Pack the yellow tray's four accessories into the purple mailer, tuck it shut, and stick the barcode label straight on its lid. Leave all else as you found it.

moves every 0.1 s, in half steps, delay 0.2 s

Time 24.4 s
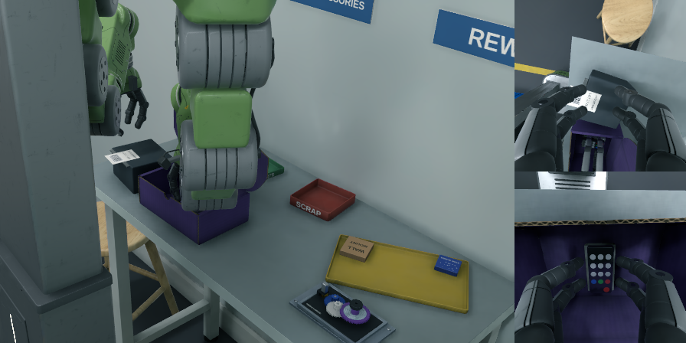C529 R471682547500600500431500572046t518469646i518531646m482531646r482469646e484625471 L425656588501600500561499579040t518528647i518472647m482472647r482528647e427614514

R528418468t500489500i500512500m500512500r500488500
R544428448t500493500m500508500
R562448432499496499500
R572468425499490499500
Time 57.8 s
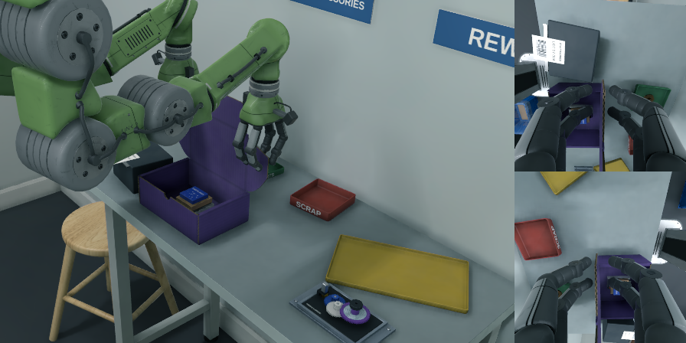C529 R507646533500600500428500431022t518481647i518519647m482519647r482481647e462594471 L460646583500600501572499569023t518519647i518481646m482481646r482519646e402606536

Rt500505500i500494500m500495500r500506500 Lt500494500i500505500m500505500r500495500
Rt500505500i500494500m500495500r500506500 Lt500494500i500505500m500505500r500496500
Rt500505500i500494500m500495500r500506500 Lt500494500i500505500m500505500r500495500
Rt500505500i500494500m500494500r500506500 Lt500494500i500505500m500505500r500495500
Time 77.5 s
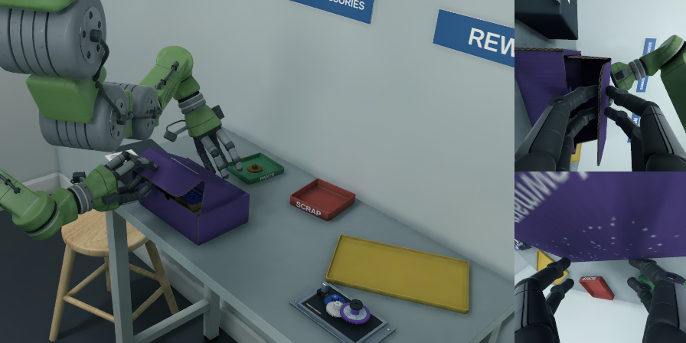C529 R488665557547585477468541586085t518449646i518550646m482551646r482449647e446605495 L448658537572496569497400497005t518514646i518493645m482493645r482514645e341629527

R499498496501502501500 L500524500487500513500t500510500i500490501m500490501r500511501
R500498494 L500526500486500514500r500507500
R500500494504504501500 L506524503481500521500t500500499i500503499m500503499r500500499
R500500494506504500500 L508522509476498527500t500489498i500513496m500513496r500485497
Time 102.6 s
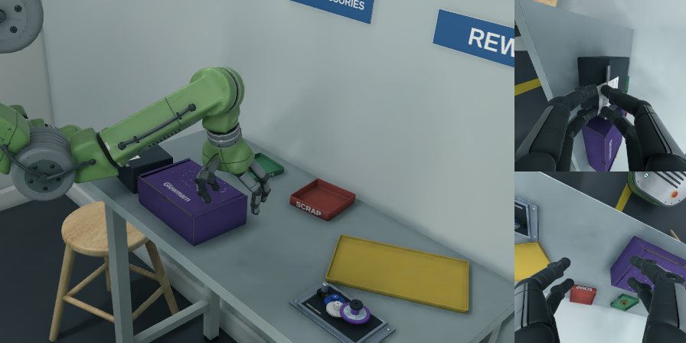C529 R495653504515596522409504541086t518449646i518551647m482551646r482449647e417617467 L419671571569554547545416531000t518508647i518492648m482492648r482508648e300622536

Lm500503498
Lr500494498
hold
hold
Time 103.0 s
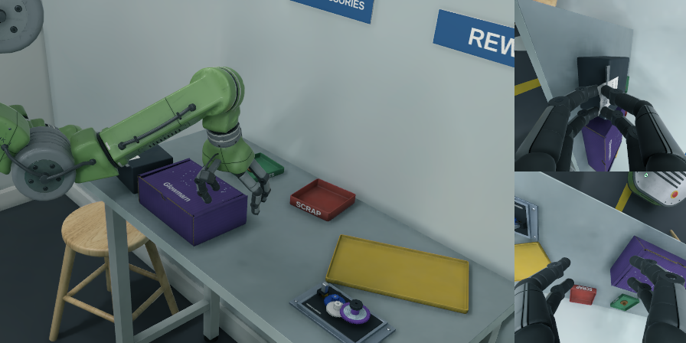C529 R495653505515596522409504541086t518449646i518551647m482551646r482449647e417617467 L419671571570554547545416531000t518508646i518493646m482493646r482508646e300622536

L493498496
L487494493
L484492490
L479488487
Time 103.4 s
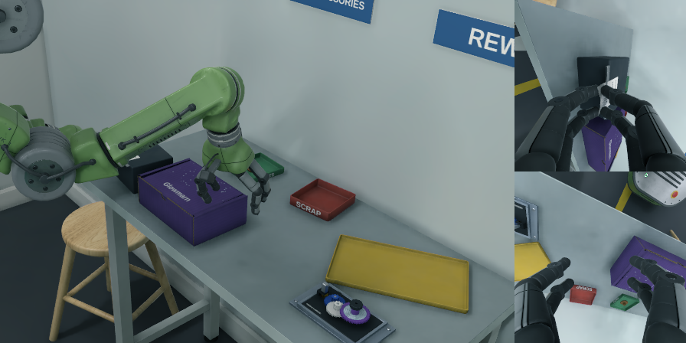C529 R495653505515596522409504541086t518449646i518551647m482551646r482449647e417617467 L419671571570554547545416530000t518508647i518493646m482493646r482508646e300621536

L476478484
L475472483m500504499r500497498
L476470484
L480468483
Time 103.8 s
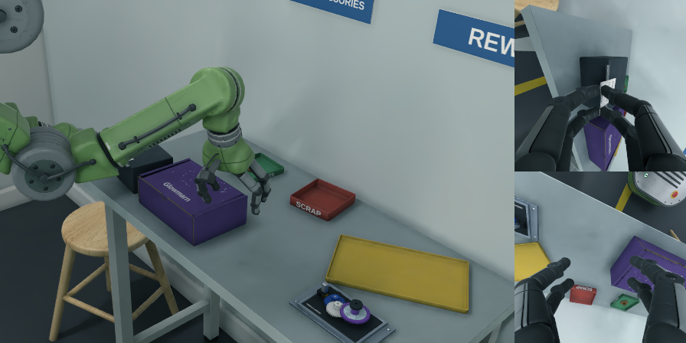C529 R495653504515596522409504541086t518449646i518551647m482551646r482449647e417617467 L415668569569555547545416531000t518507646i518493646m482493646r482506646e295618541

L502458476i500503499
L528448469e535522547
L562452466496498507500
L586466468490496513500
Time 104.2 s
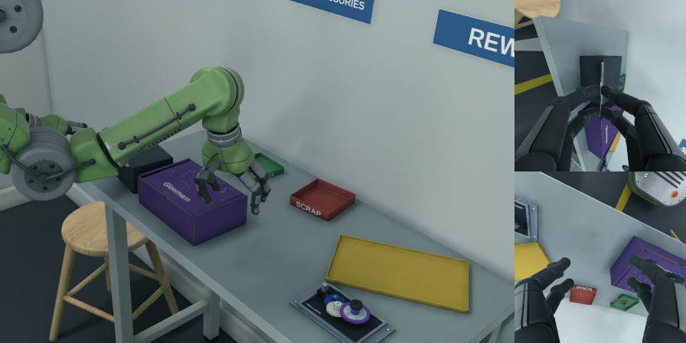C529 R495653505515596522409505541086t518449646i518551647m482551646r482449647e417618467 L414658563570554547545416531000t518507646i518493646m482493646r482507646e296617551

L602476469487494516500
L603482471487492518500
L603486474487492518500
L602488475487494518500
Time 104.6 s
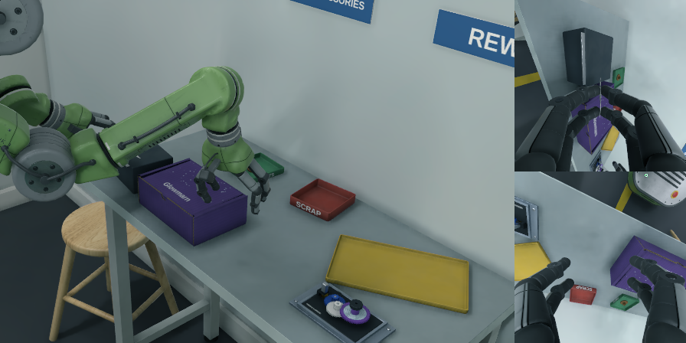C529 R495653504515596522409505541086t518449646i518551647m482551646r482449647e417618467 L430654558563563545551422537000t518507646i518493646m482494646r482507646e321629545

L602490478484494518500
L601492476484494518500
L601496476486494517500
L596502475487494516500
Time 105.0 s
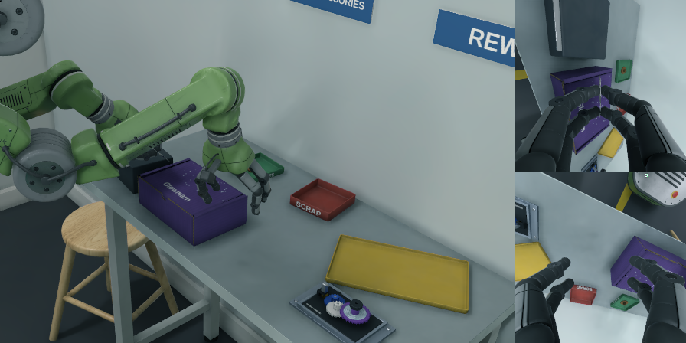C529 R495653504515596522409505541086t518449646i518551647m482551646r482449647e417618467 L452652553552575541558434547000t518507646i518493646m482494646r482507646e352631538

L575516473490496510500
L550530476493498507500
L521534485487500513500
L504528496482500518500
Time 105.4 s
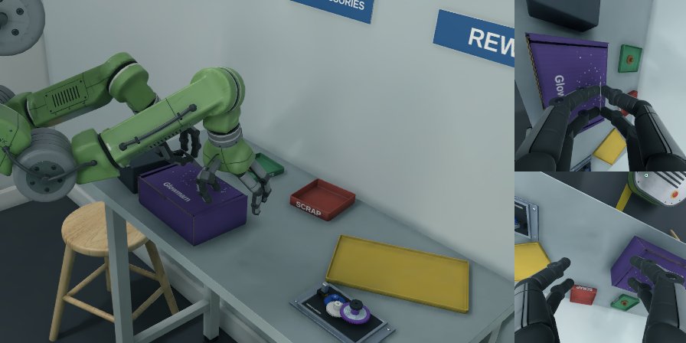C529 R496653504515596522409504541086t518449646i518551647m482551646r482449647e417618467 L470654548542583537562444554000t518507646i518493646m482494646r482507646e372627535

L494526500479500524500
L494524500479500524500
L496514499484500515500
hold
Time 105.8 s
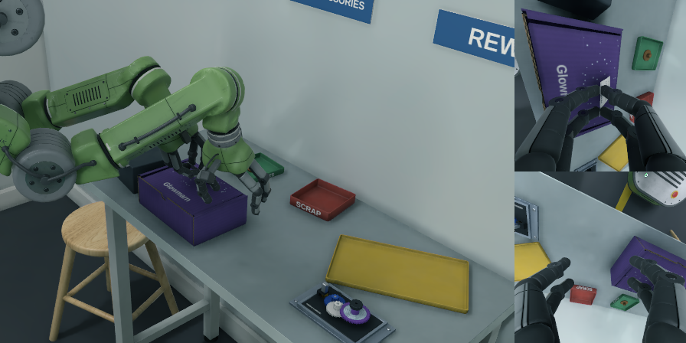C529 R495653504515596522409504541086t518449646i518551647m482551646r482449647e417618467 L471661546529592527569460560000t518507646i518493646m482493646r482507646e380624536

hold
hold
hold
hold
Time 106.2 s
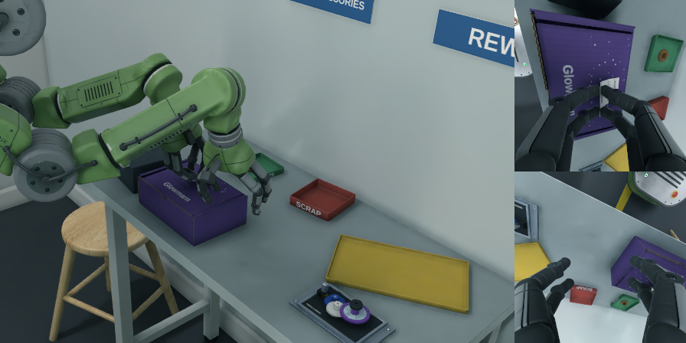C529 R495653504515596522409504541086t518449646i518551647m482551646r482449647e417618467 L471662546525594522571467562000t518507646i518493646m482493646r482507646e381623537

L497498503
hold
hold
hold
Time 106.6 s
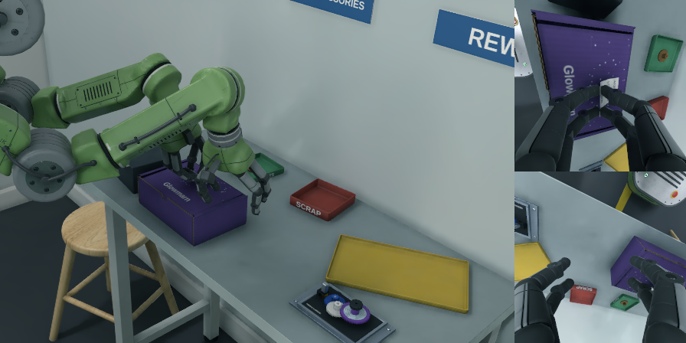C529 R495653504515596522409504541086t518449646i518551647m482551646r482449647e417618467 L471662546525594522571467562000t518507646i518493646m482493646r482507646e381623537

L494502500496500504500
L493506499490500513500
L494512500483500520500
L497514500477500525500
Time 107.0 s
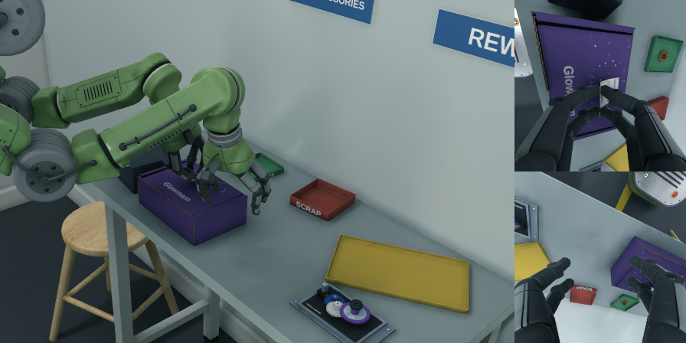C529 R495653504515596522409504541086t518449646i518551647m482551646r482449647e417618467 L470663546523595520571469563000t518507646i518493646m482493646r482507646e382622537

L497514500477500525500
L497506500483500520500i500502499m500502499r500497499
L497502500490500510500t500499500i500501500m500501500r500499500
Lt500501500i500499500m500499500r500501500
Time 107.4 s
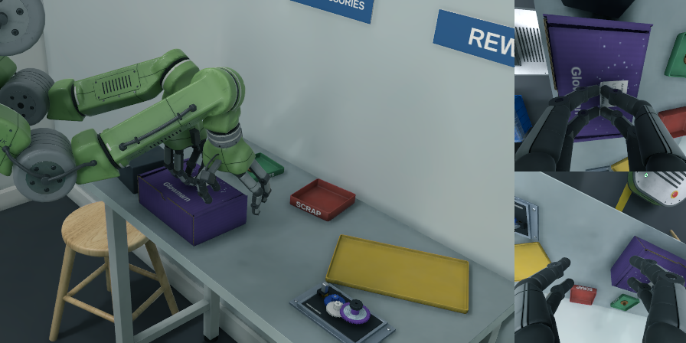C529 R496653504515596522409504541086t518449646i518551647m482551646r482449647e417618467 L470666545507600506575491566000t518507646i518493646m482493646r482507646e390618540

Lt500502500i500499500m500499500r500501500
L496498499500500500500t500502500i500498500m500498500r500502500
Lt500503500i500497500m500497500r500503500
Lt500505500i500494500m500495500r500505500
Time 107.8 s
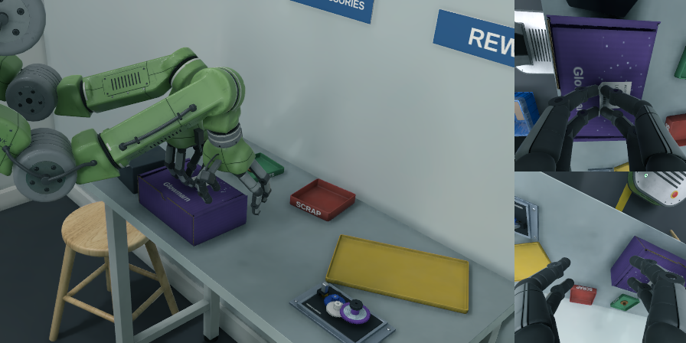C529 R495653504515596522409504541086t518449646i518551647m482551646r482449647e417618467 L469666545504600503575495566000t518508646i518492646m482492646r482508646e391617541

Lt500505500i500494500
Li500494500m500497500
Lm500498500r500502500
L499500501t500503500i500494500m500496500r500504500
